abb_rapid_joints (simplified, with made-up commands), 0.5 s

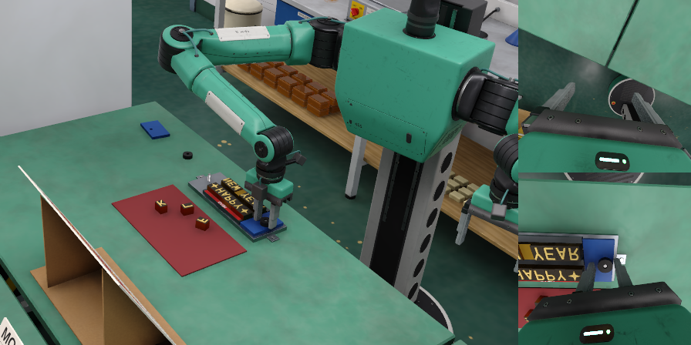R joints 91 34 -108 118 -97 74 -94, 469 -104 37, 0 1 -100, 3 100 1, 36. L joints 113 78 -101 116 -80 98 -141, 467 424 232, 0 0 -100, 0 -100 0, 110. Torso joints 588. Base. Camera 1672 721 1055, -70 -50 -52, -62 78 9
T_ROB_R: MoveAbsJ [91.1,34.2,-107.6,117.8,-97.4,73.9,-93.7], v10, fine, tool0;
T_ROB_R: g_MoveTo 35.9;
T_ROB_L: MoveAbsJ [113.3,77.9,-101.0,116.4,-80.3,98.4,-141.2], v10, fine, tool0;
T_ROB_L: g_MoveTo 110.0;
Set_torso [587.6];
Set_base [0.0,0.0,0.0];

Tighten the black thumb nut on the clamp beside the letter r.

T_ROB_R: MoveAbsJ [92.0,34.0,-108.8,117.6,-96.6,73.0,-125.0], v10, fine, tool0;
T_ROB_R: g_MoveTo 1.5;
T_ROB_L: MoveAbsJ [113.3,77.8,-101.0,116.3,-80.3,98.3,-141.1], v10, fine, tool0;
Set_base [0.1,0.1,0.0];
